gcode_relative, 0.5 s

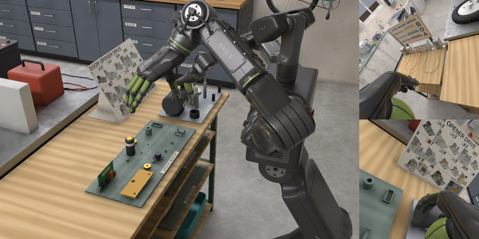R 474 -261 140, -1 1 -100, 98 -21 -1, 73, tips 15 3 124, 24 91 126, 6 91 125, -10 41 66, -21 39 59. L 271 416 508, 0 1 -100, -77 -64 0, 96, tips 15 12 123, 21 -106 124, 4 -106 125, -13 -107 122, -28 -104 102. Base. Camera -101 1146 939, 33 -79 -51, -92 -38 -1

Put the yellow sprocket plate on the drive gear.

T1 G91 G1 X19.3 Y108.5 Z-13.3 A-0.1 B0.4 C-5.3 S72.8
T2 G91 G1 X1.4 Y1.7 Z-0.8
